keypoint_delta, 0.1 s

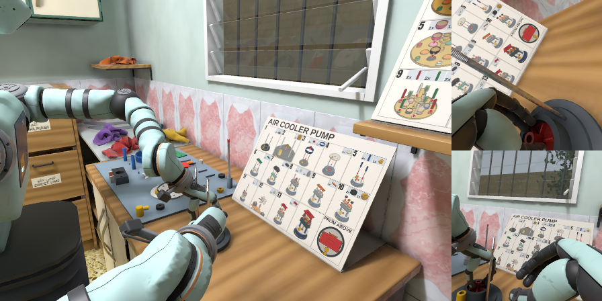R -46 301 454, -24 66 71, 70 -39 60, 12, tips 13 27 104, 18 52 106, 4 52 105. L -57 406 647, -1 100 5, -97 0 -24, 24, tips 13 -21 104, 17 -57 105, 4 -58 105. Base. Camera 464, 0 32 95, 100 1 0

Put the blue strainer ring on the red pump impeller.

R500500500503498503497502497t500500500i500499500m500500500 L500486500496499498505499500i500501500m500499500 B500500500
